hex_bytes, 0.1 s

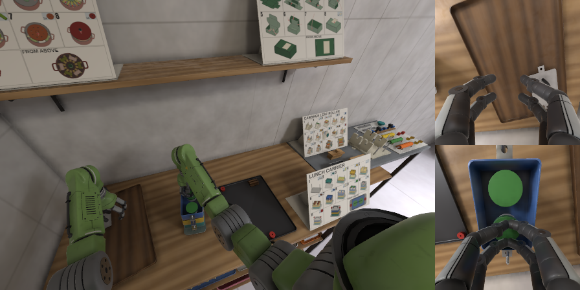R -132 691 458, 0 100 0, -99 0 -17, 0, tips 18 -2 145, 18 7 145, -18 5 145, -18 -4 145. L -453 692 346, 0 100 0, -98 0 -17, 40, tips 18 28 146, 18 -28 146, -18 -28 147, -18 28 147. Base. Camera 1692, 0 65 76, 100 0 0

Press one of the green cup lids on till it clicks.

7FD7F8820800800800FFF800800800800800800800800800800800800800800800800800800AE8800800800800800800800800800800800800800800800
